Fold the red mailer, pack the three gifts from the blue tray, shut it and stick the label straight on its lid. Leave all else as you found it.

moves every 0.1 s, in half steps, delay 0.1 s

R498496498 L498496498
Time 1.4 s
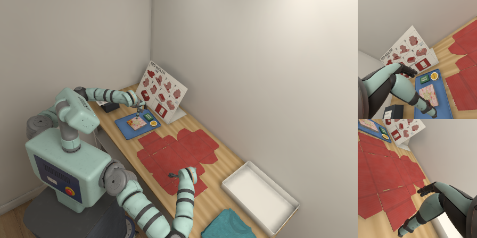C545 R542764406500600500544500590081t513490603i518589604m503590605e519715312 L470747504500600500456500410081t513510603i518411604m503410605e387717498

B498499495
B493495483
B485490467
B478486452
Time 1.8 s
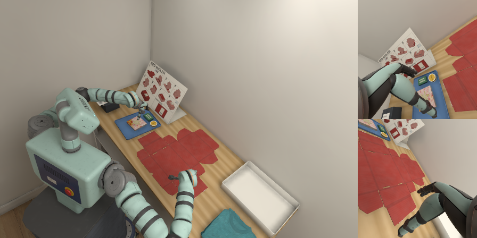C545 R543764399500600499547501588081t513490603i518589604m503590605e517715308 L474747501500600499453499412081t513510603i518411604m503410605e390717497

L499492488 B474483441
B471481435
B469481433
B470482435
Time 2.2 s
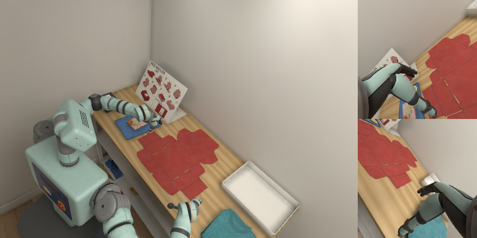C545 R544764359500600500563500578081t513490603i518589604m503590605e503715277 L496747471500600500437500422081t513510603i518411604m503410605e410716486

B474484442
B480486453
B486490468
B493495484
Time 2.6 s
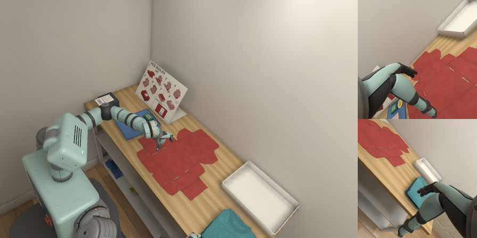C545 R539764325500600500574500567081t513490603i518589604m503590605e485715249 L509746443500600500426500433081t513510603i518411604m503410605e429717470

hold
hold
hold
hold
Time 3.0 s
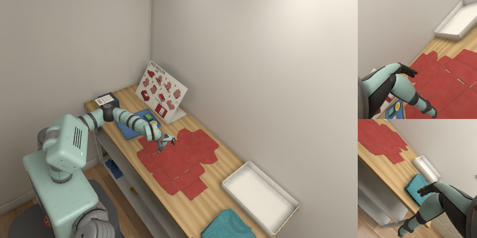C545 R539764323500600500575500566081t513490603i518589604m503590605e481715245 L511747442500600500425500434081t513510603i518411604m503410605e431717468

hold
R498500496 L496498496
R498510502e504514504 L498514502e501494506
R498524504e502532504 L498530504e503490514
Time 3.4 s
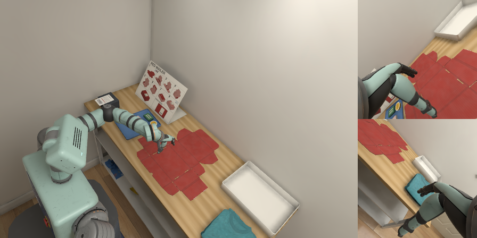C545 R539765322500600500576500566081t513490603i518589604m503590605e481715245 L510747441500600500424500434081t513510603i518411604m503410605e432717468

R498530502e498540504 L498532504e506492516
R498522500e496532502 L498520502e505486512
L496500498e502474504
Le500478500
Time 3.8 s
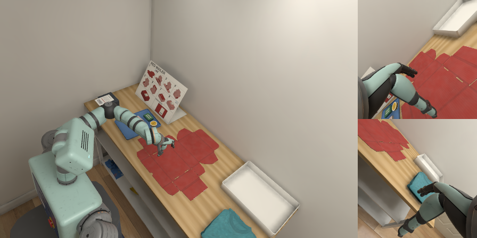C545 R539771323500600500575501566081t513490603i518589604m503590605e480722246 L511754442500600500425500434081t513510603i518411604m503410605e432715471

hold
R496496500
hold
hold
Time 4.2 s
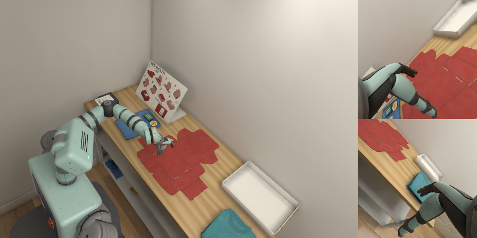C545 R538770322500600500575500566081t513490603i518589604m503590605e480722246 L510753441500600500425500434081t513510603i518411604m503410605e432711471

Lt515493502i501494498m500497500
Lt540468497i502483491m500486497
R496496498 Lt550442483i503476485m500477493
Lt533424466i504474480m500471487
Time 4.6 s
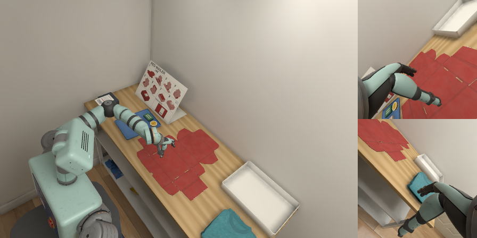C545 R539770322500600500575500566081t513490603i518589604m503590605e480722246 L511753441500600500425500434080t539495605i519402600m503402604e432712471

Lt501430462m500478487
Lt484455474
Lm500492492
Lt490492497i500498497m500494494
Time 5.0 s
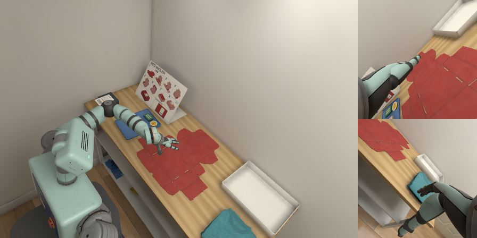C545 R539770322500600500575500566081t513490603i518589604m503590605e480722246 L511753441500600500425500434027t555419566i522381584m503376591e432712471

Lt493496499
Rt515507502i501506498m500503500 Li500499499
Rt540533497i502517491m500513497 Lt497498499i500498497
Rt550558483i503524485m500523493
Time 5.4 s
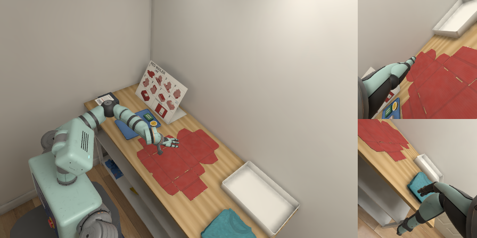C545 R539770322500600500575500566081t520493604i518591603m503591605e480722246 L511753441500600500425500434025t547414564i522381584m503371586e432712471

Rt533575466i504526480m500529487 Li500499499
Rt499571461m500523487 Lt501500499
hold
Rt482523487m500508492 Lt500500499i500499499
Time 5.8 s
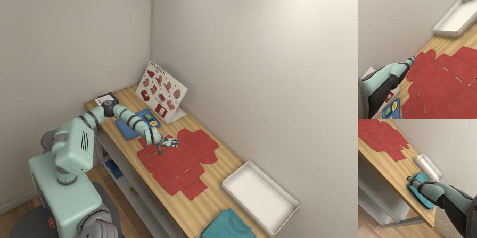C545 R539770322500600500575500566034t563574569i522617585m503622592e480722246 L511753441500600500425500434024t547413563i522381583m503371586e432712471

Rt490507497i500502497m500505494 Li500499499
Rt494503499i500502497
Re502526504 Li500499499
Re498556502 Lt500500501i500499499
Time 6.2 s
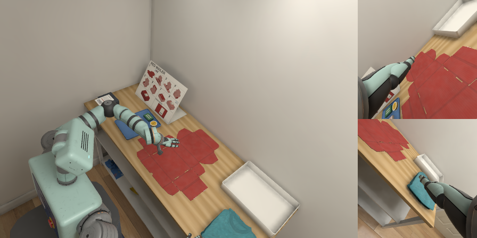C545 R539770322500600500575500566024t547587563i522618584m503628586e480722246 L511753441500600500425500434025t546413562i522380582m503371586e432712471

Re499564508
R498496502e503560512 L496498502
R502498516500498500500e520534514 L495506515500504500500
R506502538500494500500 L495512533500508500500
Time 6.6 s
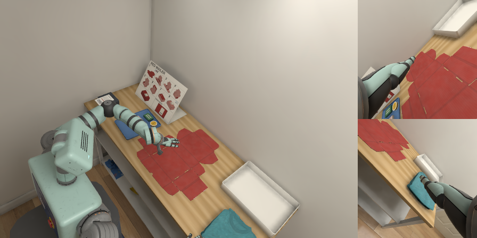C545 R539770323500600500575500566023t546587562i522618584m503629585e479735247 L510754442500600500424500435025t547413563i522379581m503371586e432712471

R515506565498488500500 L494524561498516502500
R521508588498486500500 L491538583498522502500t501500500
R525508602498484500500 L490544596498524502500
R525510608500482500500e608452569 L490544600500526502500e472526517
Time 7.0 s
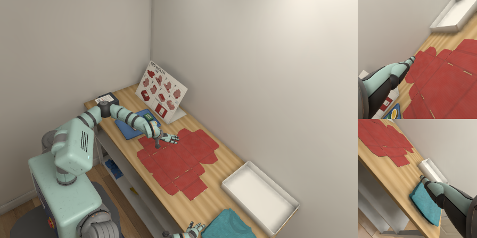C545 R543773338499600498569502572023t546587562i522618584m503629585e494732253 L509761456498600499416498445025t547413563i522379581m503371586e424719476

R527510606500482500500e599468580 L490546600500528502500t498499500e456540521
R529508602500482500500e585516584 L488544602500528500500t497499500
R529510606500482500500 L488548602498526502500
R528508612500482500500 L490544602500526502500t499500500
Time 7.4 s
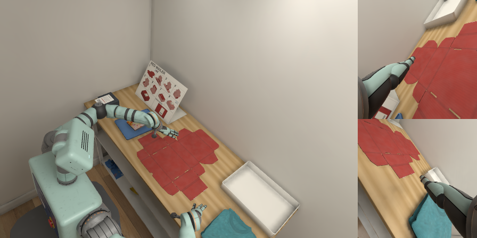C545 R550776361499600496559504581023t546587562i522618584m503629585e515727270 L508771479496600499407496464025t546412563i522379581m503371586e415727481

R526510612500482500500 L488546598500528502500t501500500
R526510612500480500500 L486544598500528502500
R524510612500480500500 L474546583500526502500
R524510612500482500500 L458550565500526502500
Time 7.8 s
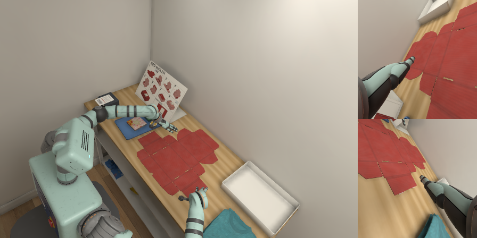C545 R556779385498600495547506588023t546587562i522618584m503629585e527741292 L505782500493600499402493483025t546413563i522379581m503371586e414733480

R523510610502482500500 L436552543502528502500
R525510610502482500500 L420554522502528502500
R525510610500482500500 L424544508500522502500
R525512606500482500500 L438534502498516502500
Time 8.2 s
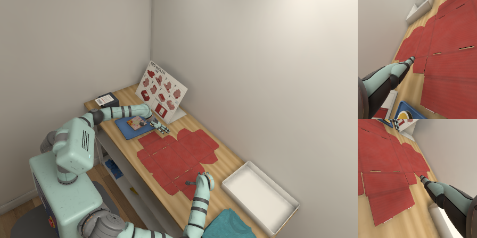C545 R562782409498600494535507593023t546587562i522618584m503629585e531747318 L491794509492600501400492503025t546413563i522379581m503371586e407740481

R521518586500482498500 L462520502498510502500
R516524559500480498500 L484506500
R505536510500480500500 L494498497
R496546462500482500500
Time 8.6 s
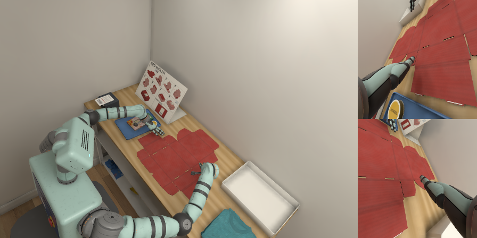C545 R567787425498600492521508597023t546587562i522618584m503629585e529746341 L485799509491600500401491509025t546413563i522379581m503371586e400743482

R491546435500486500500
R491540433500488500500
R493526452500490500500
R495514474
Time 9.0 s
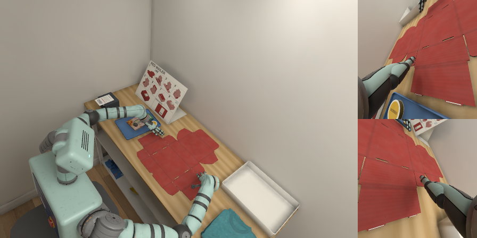C545 R566797413500600491511509599023t546587562i522618584m503629585e529752331 L484798509491600500401491509025t546413563i522379581m503371586e400743482

R497504490
R498498496
hold
hold
hold
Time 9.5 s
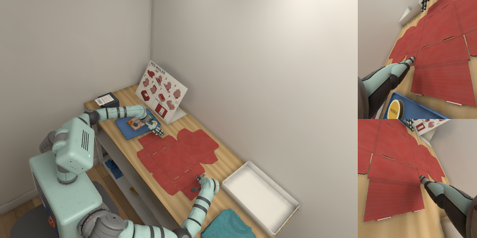C545 R565798411500600491510509599023t546587562i522618584m503629585e528753328 L484798509491600500401491509025t546413563i522379581m503371586e400743482

hold
R498496498 L498496498
R498494498 L498494496
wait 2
R498496498
hold
R496500498 L498500498
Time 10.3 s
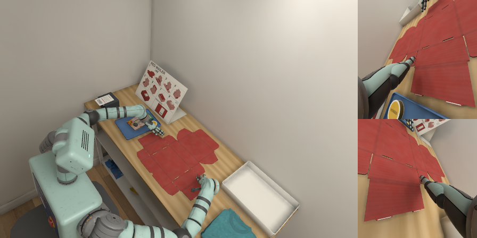C545 R565798411499600491510509599023t546587562i522618584m503629585e529753328 L484798509491600500401491509025t546413563i522379581m503371586e400743482

R494508501 L494508499
R494516503 L492516499
R494524505 L492522499
R492526503 L494524497
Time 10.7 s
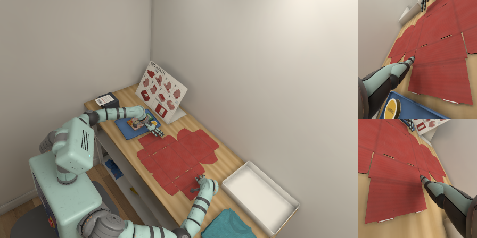C545 R565801411500600491510509599023t546587562i522618584m503629585e528754329 L483801509491600500401491509025t546413563i522379581m503371586e399744482

R490520501 L495520492
R486510497 L495512486
R479508494m501501500 L492508481i500502502
R474506487i502501498 L485506471i501502502m502503503
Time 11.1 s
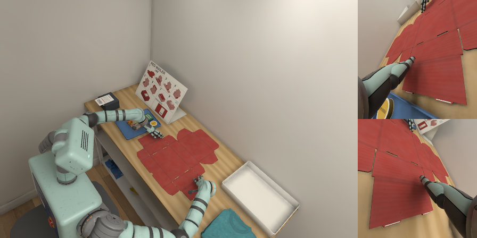C545 R562804412500600492510508599025t546587562i520620582m503630584e527756329 L483805507492600500401492509026t546413563i521378580m502369583e398747481

R465504473i503501498m501499502 L474504462500502502500i502502502
R458502460i504500499m502497504 L461502454i502502502m503503504
R453502451i504500499m502496504 L454502446i503502501
R452502447496498502500i504500499m503496504 L452502443i502502502m505503504
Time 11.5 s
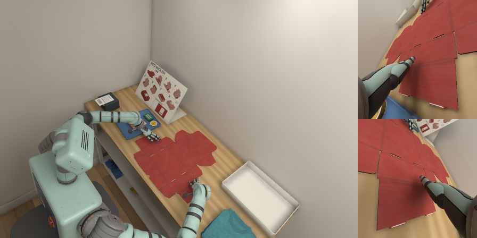C545 R555805406500600493511507599026t546587562i521621581m502631583e526758320 L477805499493600501401493508026t546413563i521378580m501369582e390747482

R452502445i503500498 L452502445i502502502m505505506
R452502447i503500498m504497504e486504447 L452502445i502501501m506505506e456484505
R452502447i502500498 L450502445i501502502m505506507
R452502447i502500498m504497504 L450502445m506506507
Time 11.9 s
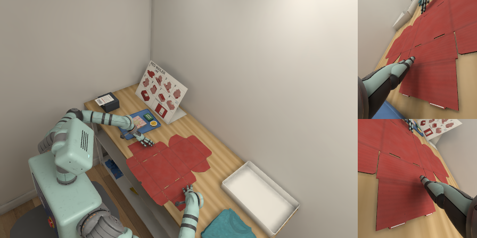C545 R545805394500600493511507599026t546587562i523621581m502631584e523759306 L467805488493600501401493508025t546413563i524379580m502370584e377745483

R452502449i501500497 L452502447i500502502m506506507
R457502456i501501496m503495505 L459502454i499502503
R468502467i500500497 L468504465
R480502478i499500499m504495505 L480504478i499502503m506506506
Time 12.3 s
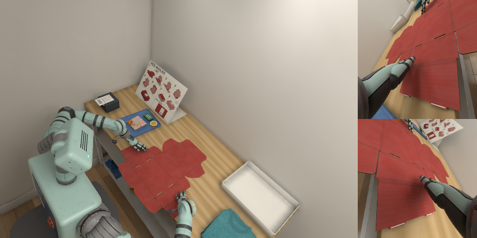C545 R537805384500600493510507599026t546587562i525621579m503630584e520758294 L458805478493600501401493508025t546413563i524380582m502370585e368742483

Ri498501500 L489504489i499501501
Ri499502500 L495504494m506506506
Ri499501501 Li499500501m507507507
Ri499498503m504495506
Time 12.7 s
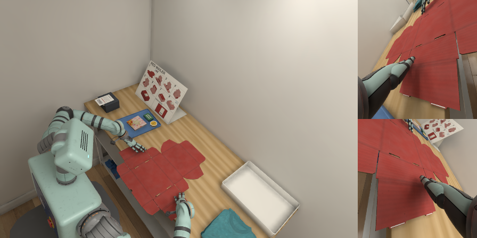C545 R535805383499600493510507599027t546587562i523623578m503630583e519757291 L457805476493600500401493508025t546413563i523380582m503370584e366741482

hold
Li499500500
Ri500499501m504493507
R500500498m504493508 L498502498i498500500m507508508
R502496498i500499502 L500498500
R504490498i500499501m504493508 L500490502i499500500m507508508
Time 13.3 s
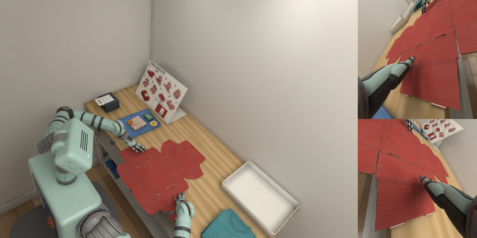C545 R535805383499600493510507599025t546587562i522621581m504630584e519757291 L457805477493600500401493508025t546413563i523379581m504370585e366741482

R504480498496498500500 L498480502
R504468500m501495505 L498470498i501500499
R510466503500494500500i500501499m499499501 L496466484500504502500m499501501
R523472508504486500500m497504496 L494472462500506500500i501500500m495495495
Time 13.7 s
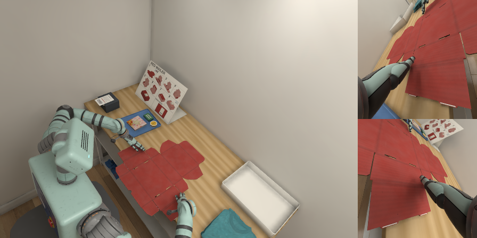C545 R537801383499600491509509599022t546587562i522620582m507624591e521754292 L457801477492600500401492509021t546413563i522379582m510377592e366739483

R540484516506478499500m497505494 L489484435500510498500m494494494
R557496522508472499500 L485496411500514498500m495495495
R569502525510466499500m499502497e512518553 L483502395500514496500
R573504527512464499500e511520565 L482504389498516496500
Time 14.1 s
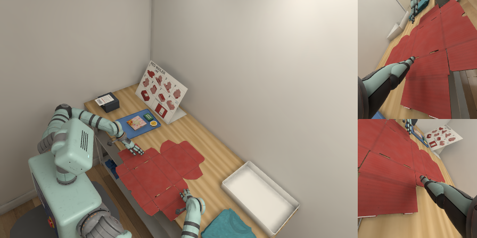C545 R545798386500600495494505600024t546587562i522621581m504627587e524753297 L455798464493600501402493516024t546413563i523379581m505372587e365738483

R571506527512464499500 L482504387498518496500
R569508527512464497500 L482504387498516496500
R561516526512466497500 L481506391498516496500
R547524523510468497500 L484506399498516496500
